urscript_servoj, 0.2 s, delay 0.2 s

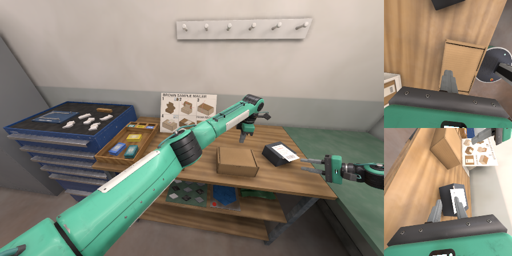R joints 63 76 -80 82 -26 45 -164, 640 -470 88, 53 72 -45, 45 22 87, 32. L joints 83 -22 -59 30 57 -100 138, 701 -170 155, 0 1 -100, -100 -2 0, 0. Torso joints 633. Base. Camera 142 9 592, 82 13 -56, 15 -99 0
servoj([1.1031, 1.3323, -1.3968, 1.4383, -0.4518, 0.7805, -2.8593]) # right
rq_move(182) # right
servoj([1.4536, -0.3767, -1.0293, 0.5207, 0.9975, -1.7507, 2.4022]) # left
rq_move(255) # left
set_torso([0.633])
set_base([0.000, 0.000, 0.0000])

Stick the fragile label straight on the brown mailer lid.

servoj([1.1643, 1.2262, -1.4376, 1.3273, -0.4647, 0.8048, -2.8463]) # right
servoj([1.4529, -0.3760, -1.0295, 0.5234, 0.9974, -1.7513, 2.4037]) # left
